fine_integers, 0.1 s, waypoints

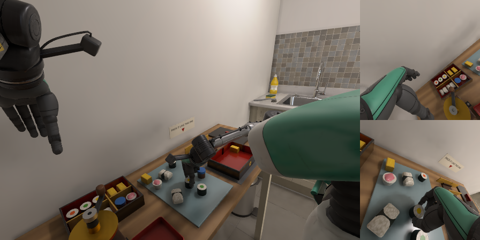R 528 -65 36, -1 -1 -100, 91 -41 0, 19, tips 15 23 125, 15 70 125, 6 44 74, -10 40 66, -21 39 59. L 541 301 348, 1 0 -100, -100 0 -1, 96, tips 15 12 123, 21 -106 124, 4 -106 125, -13 -107 122, -28 -104 102. Camera 130 309 488, 71 -61 -34, -66 -75 -5
52813,-6482,3603,26312,17111,-140,1866,1504,2326,12465,1531,7030,12545,613,4353,7376,-955,4023,6575,-2112,3933,5938,54071,30130,34811,-22161,22172,-76,9600,1508,1199,12309,2108,-10566,12423,399,-10620,12530,-1253,-10689,12155,-2814,-10438,10221

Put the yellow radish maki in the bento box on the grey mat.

52852,-6932,6336,26368,17177,-117,300,1504,2826,12365,1531,6530,12445,616,4359,6971,-1049,4119,6147,-2126,4040,5513,54051,30063,34783,-22215,22221,4,9600,1508,1199,12309,2108,-10566,12423,399,-10620,12530,-1253,-10689,12155,-2814,-10438,10221
